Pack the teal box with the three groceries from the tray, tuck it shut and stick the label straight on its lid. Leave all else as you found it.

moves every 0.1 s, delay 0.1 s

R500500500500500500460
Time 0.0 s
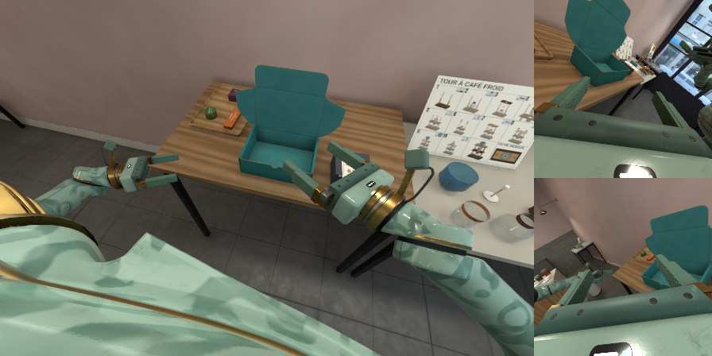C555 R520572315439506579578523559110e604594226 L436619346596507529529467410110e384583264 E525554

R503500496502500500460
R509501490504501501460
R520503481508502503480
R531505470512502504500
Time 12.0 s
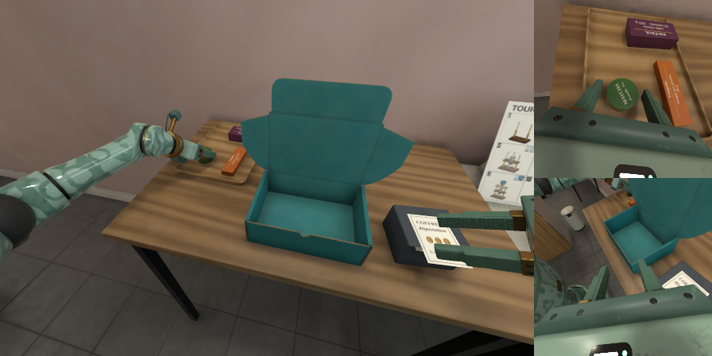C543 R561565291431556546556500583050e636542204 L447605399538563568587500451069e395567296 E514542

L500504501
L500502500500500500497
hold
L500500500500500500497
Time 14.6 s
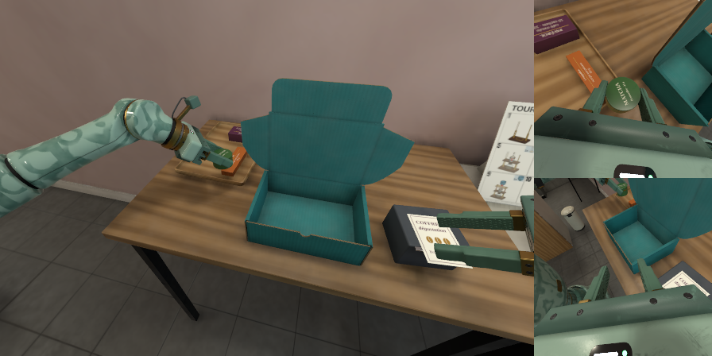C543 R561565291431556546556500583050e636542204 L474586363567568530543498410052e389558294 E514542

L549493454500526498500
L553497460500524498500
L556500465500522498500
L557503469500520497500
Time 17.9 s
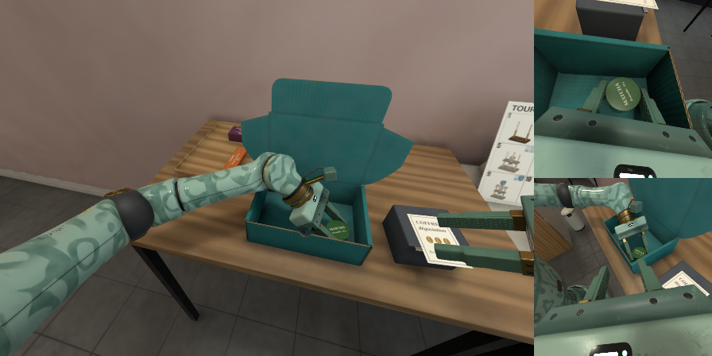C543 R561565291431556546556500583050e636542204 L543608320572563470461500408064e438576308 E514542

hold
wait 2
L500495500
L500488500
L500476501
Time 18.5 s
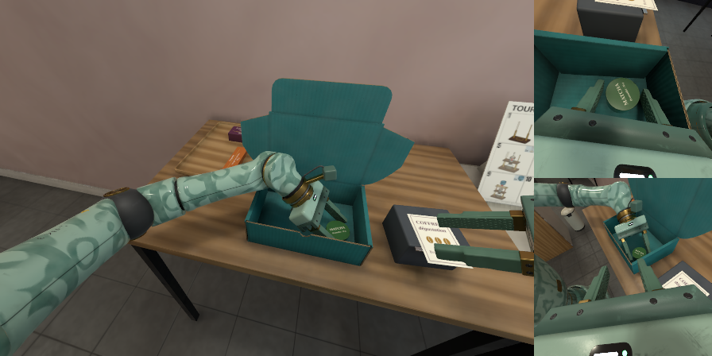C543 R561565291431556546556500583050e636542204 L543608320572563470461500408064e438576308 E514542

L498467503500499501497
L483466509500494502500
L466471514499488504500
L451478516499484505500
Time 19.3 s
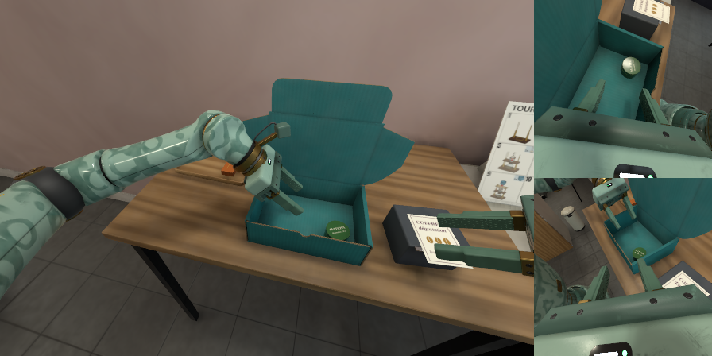C543 R561565291431556546556500583050e636542204 L515587330571570494495496400061e413563308 E514542

L442491526499476506500
L443491530500473505500
L445492533500472504500
L448494537500470503500
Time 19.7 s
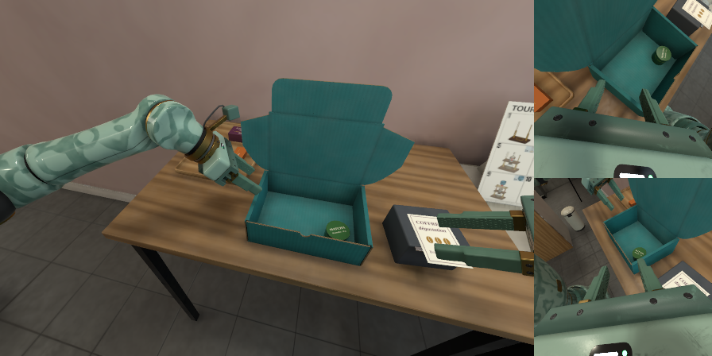C543 R561565291431556546556500583050e636542204 L493584340564575516528496404061e395557299 E514542

L452496540501469502500
L458499544502469502500
L466504548502469501500
L480513553503469500500
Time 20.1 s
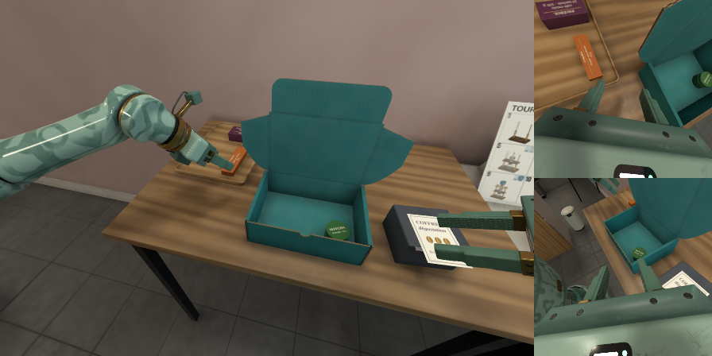C543 R561565291431556546556500583050e636542204 L470582359546576545571498430061e387553293 E514542

L494521554504471500500
L508526551504475500500
L517526544503480499500
L517521531503487499500
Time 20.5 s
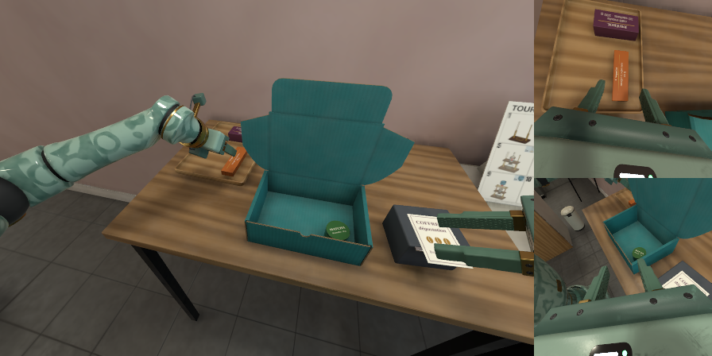C543 R561565291431556546556500583050e636542204 L468589379528574562591500459061e397558300 E514542

L513514518503493500500
L507507508502497500500
hold
hold
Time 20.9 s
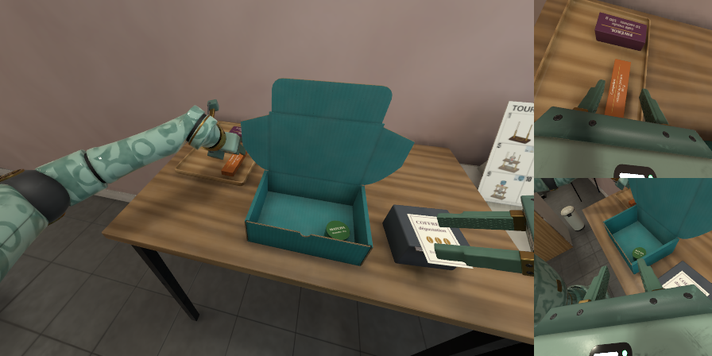C543 R561565291431556546556500583050e636542204 L473596389520572567596500472061e407563305 E514542

hold
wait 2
L501500499
hold
hold
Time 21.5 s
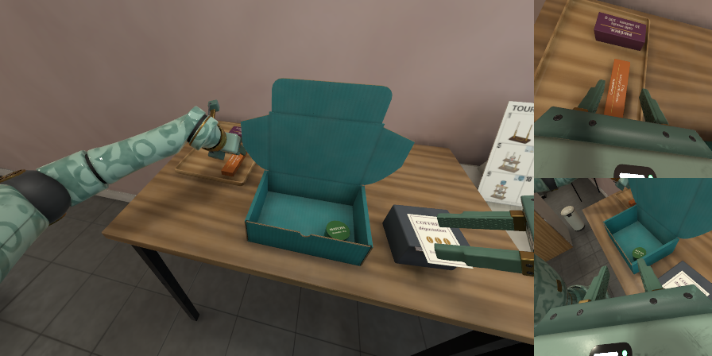C543 R561565291431556546556500583050e636542204 L473596388520572567596500472061e407563305 E514542

L500499500
hold
L500500500500500500497
L500503501
L499508504500499500497
L498515507
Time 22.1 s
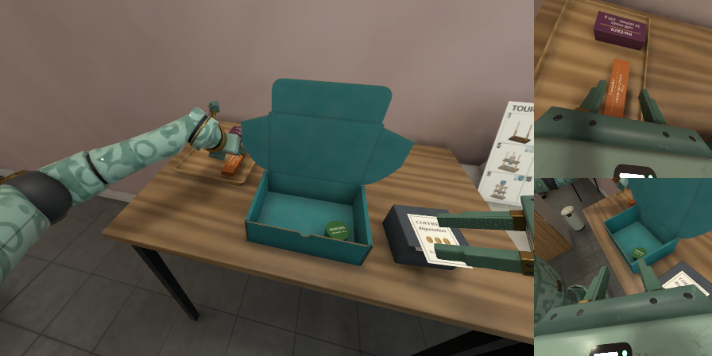C543 R561565291431556546556500583050e636542204 L473597389520572567596500472058e408563305 E514542

L498520510500498500500
L499521510
L501519508
L501513506
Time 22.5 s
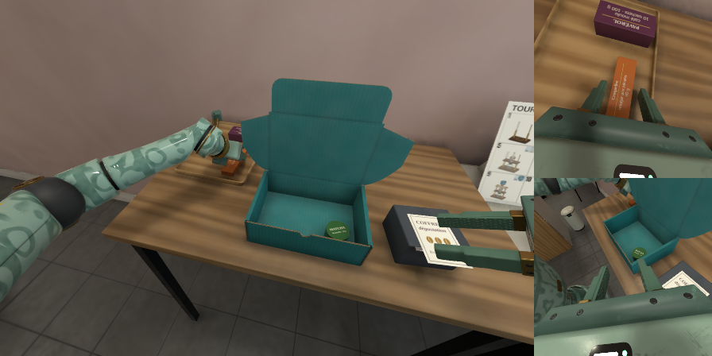C543 R561565291431556546556500583050e636542204 L473606393518572567597500474055e411567306 E514542

L501507504500500500497
L500504501
L500502500500500500497
hold
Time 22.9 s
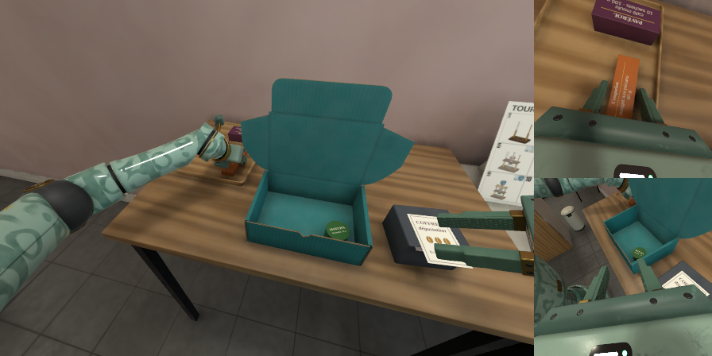C543 R561565291431556546556500583050e636542204 L473609395518572567597500474049e413569306 E514542

L500500500500500500497
hold
L500499499500500500497
hold
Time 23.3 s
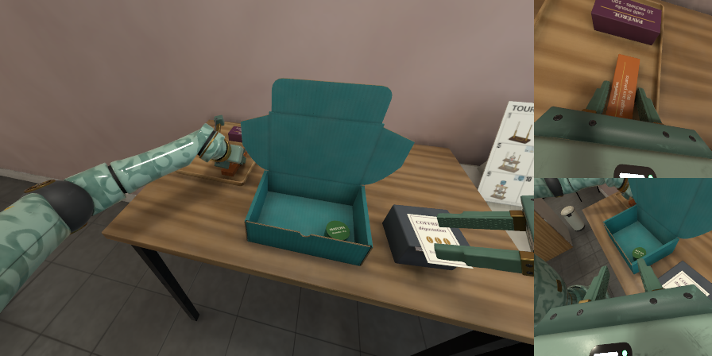C543 R561565291431556546556500583050e636542204 L473609395518572567597500474046e413569306 E514542

L499499499501500500497
hold
L500500500500500500497
L500499500
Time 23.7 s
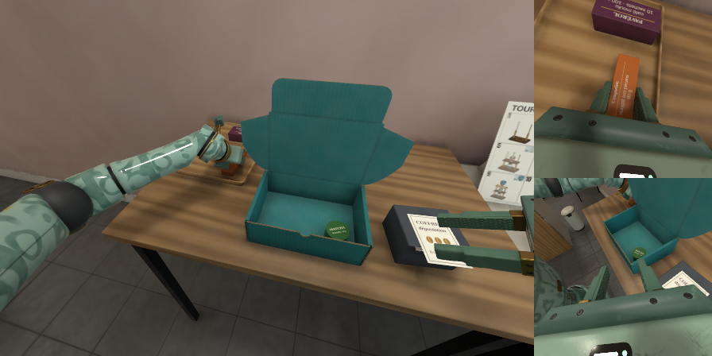C543 R561565291431556546556500583050e636542204 L473609395518572567597500474039e413569306 E514542

L500499500500500500497
hold
L500498499500500500497
L500494499
L499488499500500500497
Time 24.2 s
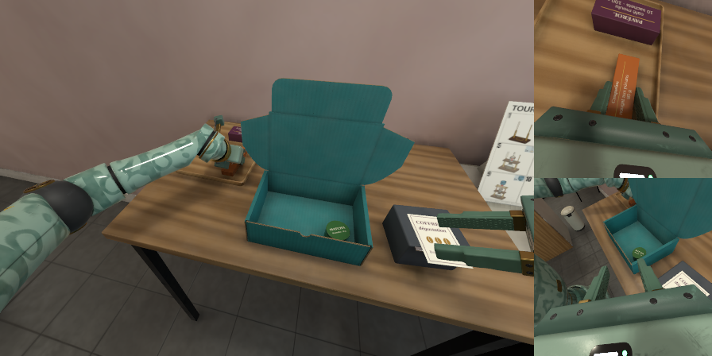C543 R561565291431556546556500583050e636542204 L473609395518572567597500474039e413569306 E514542

L495477494499502500500
L489469487499504501500
L480468475498508502500
L473472463496513502500
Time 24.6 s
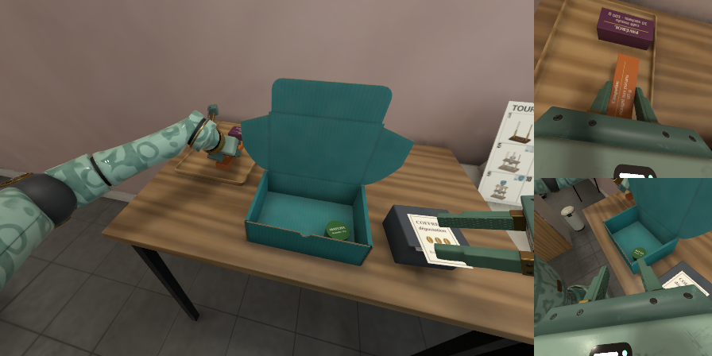C543 R561565291431556546556500583050e636542204 L471601392520572566596500471039e408565305 E514542

L477473455496517502500
L486475449496520502500
L498477445496523502500e468480478
L508479443496525502500e475481481
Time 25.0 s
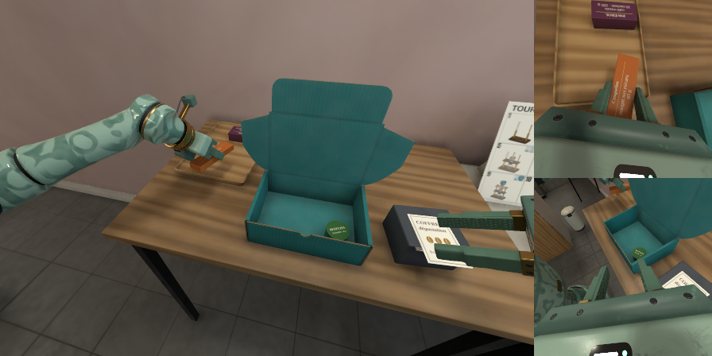C543 R561565291431556546556500583050e636542204 L462588371533577555585501447039e391557296 E514542

L517480443497526501500
L523482444497527500500
L532487449497528500500
L541491455498529499500
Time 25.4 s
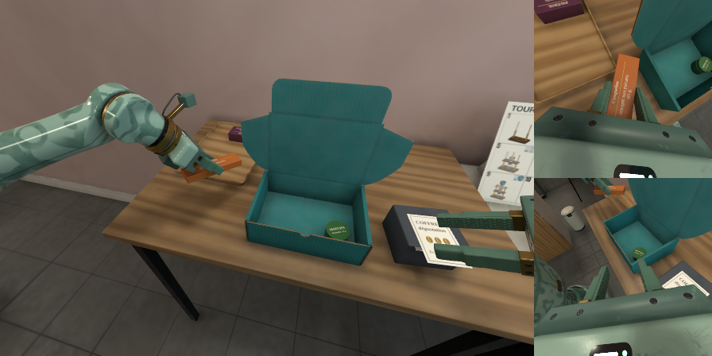C543 R561566291431556546556500583050e636542204 L469581350548579538562500422039e383551290 E514542

L549497464499529498500
L555502472500528497500
L557506482500525496500
L558508489500522496500
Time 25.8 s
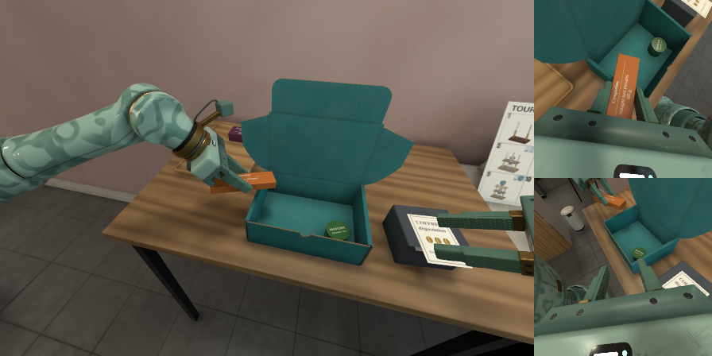C543 R561566291431556546556500583050e636542204 L492580334562578512521498402039e392553298 E514542

L558511494500521496500
L557513498501519496500
L554513501501517495500
L548512503501515495500
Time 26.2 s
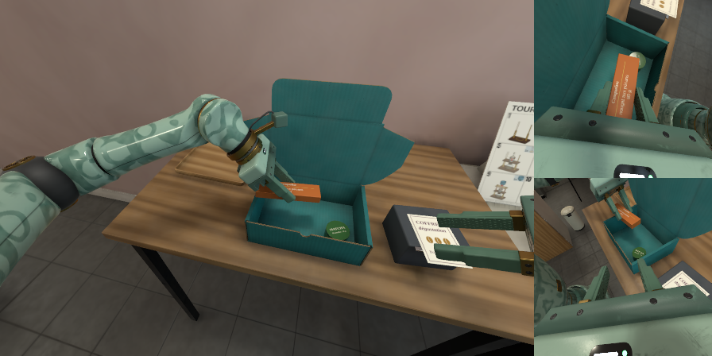C543 R561566291431556546556500583050e636542204 L517585332566575492491498400039e412559309 E514542

L535510503501511497500
L523507503501506498500
L510503502
L502500500
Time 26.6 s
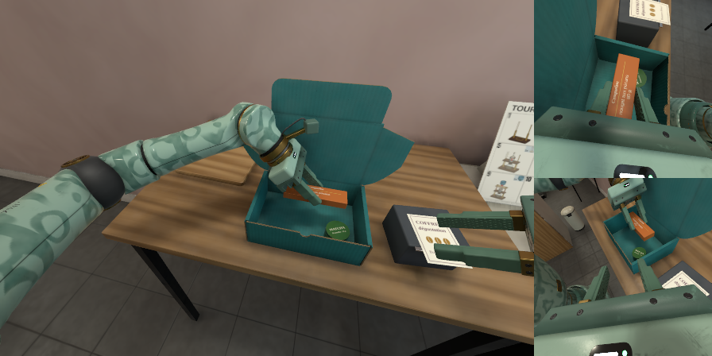C543 R561566291431556546556500583050e636542204 L530589334567572483476500403039e428561313 E514542

L500499500501500500500
hold
hold
hold
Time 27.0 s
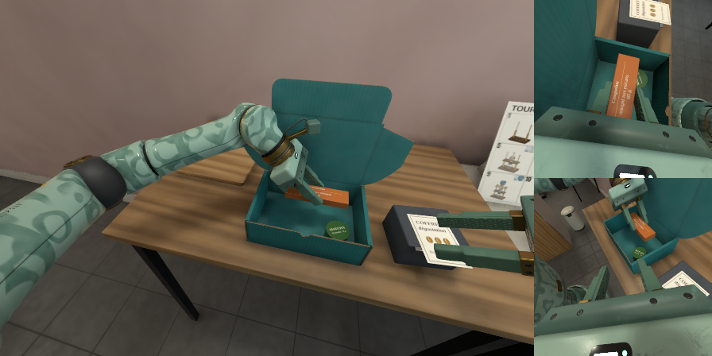C543 R561566291431556546556500583050e636542204 L530589334567572484476501403039e429561313 E514542

L499499499
L500502499
L502506500
L505513501
L509522502
L510528502
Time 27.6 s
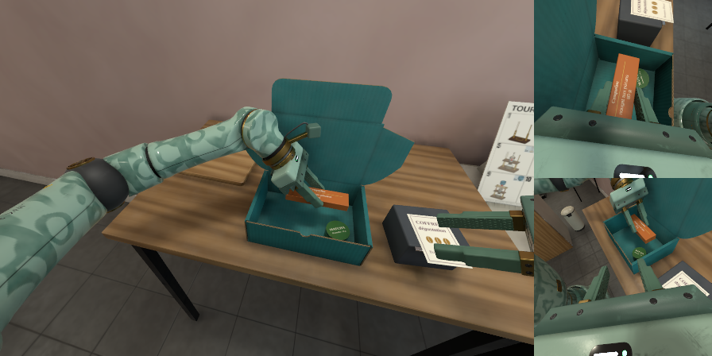C543 R561566291431556546556500583050e636542204 L531592334567572484476500403039e430563312 E514542

L508530502
L506526501
L503522500
L501516500
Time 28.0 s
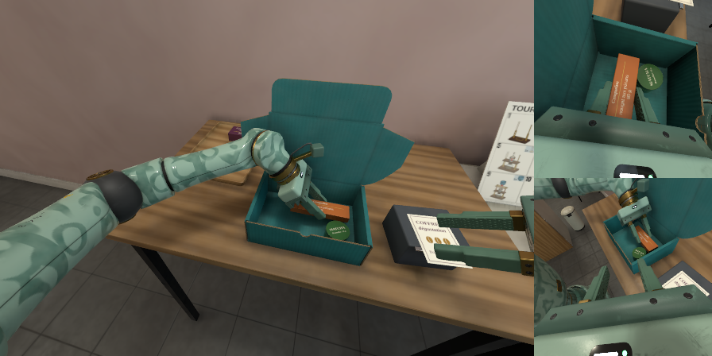C543 R561566291431556546556500583050e636542204 L535605335567572484476500403039e434569311 E514542

L499510500
L499505500
hold
L500501499500500500512
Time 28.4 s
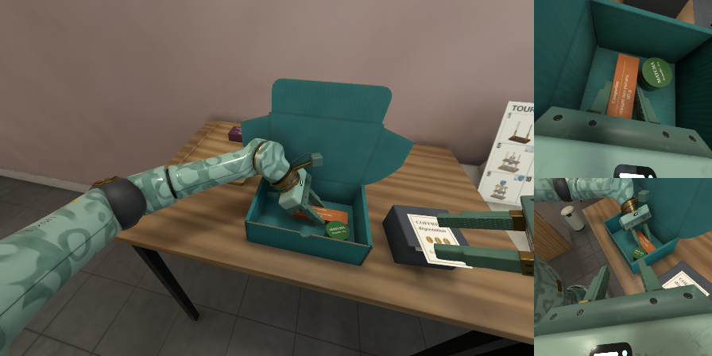C543 R561566291431556546556500583050e636542204 L535610335567572484476501403039e435571310 E514542

hold
hold
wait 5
L499499500
hold
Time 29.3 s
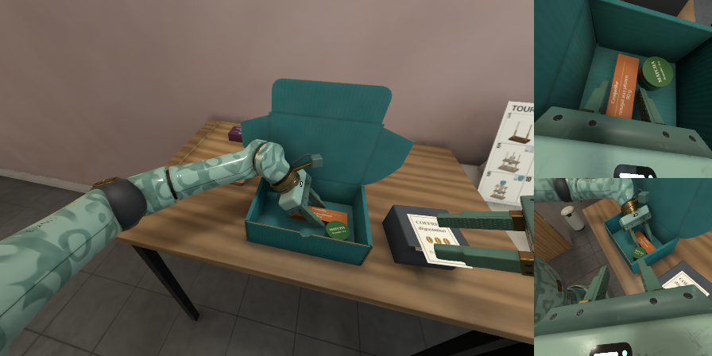C543 R561566291431556546556500583050e636542204 L535611335567572484476501403051e435571310 E514542

hold
hold
L500496499
L499490499
L499481499
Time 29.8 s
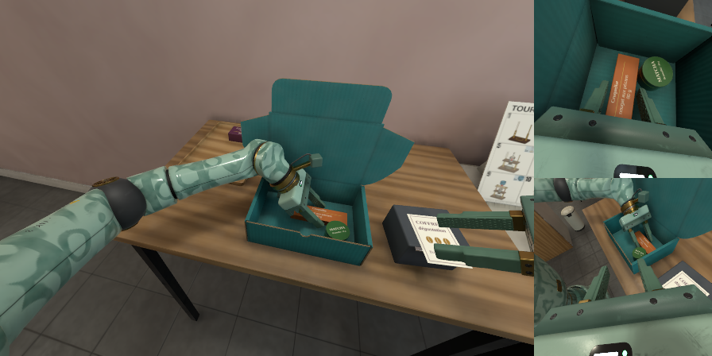C543 R561566291431556546556500583050e636542204 L535610335567572484476501403051e434571310 E514542

L498473498
L493466494500498500500
L486463488499495500519
L474465483500490499500
